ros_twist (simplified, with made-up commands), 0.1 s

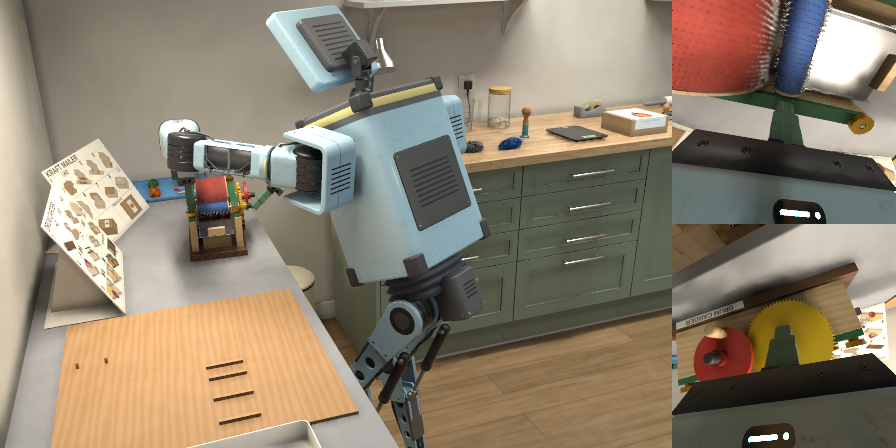R 496 55 929, 38 64 -67, -81 58 9, 0. L 615 220 963, 1 0 -100, -81 59 0, 0. Base. Camera -1038 1351 1620, 63 -69 -36, -74 -67 -4

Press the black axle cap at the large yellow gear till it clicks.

right_twist: {linear: {x: 0.014, y: 0.020, z: 0.000}, angular: {x: 0.00, y: 0.00, z: 0.00}}
right_gripper: {position: 0.000}
left_twist: {linear: {x: 0.000, y: 0.000, z: 0.000}, angular: {x: 0.00, y: 0.00, z: 0.00}}
left_gripper: {position: 0.000}
cmd_vel: {linear: {x: 0.000, y: 0.000}, angular: {z: 0.00}}
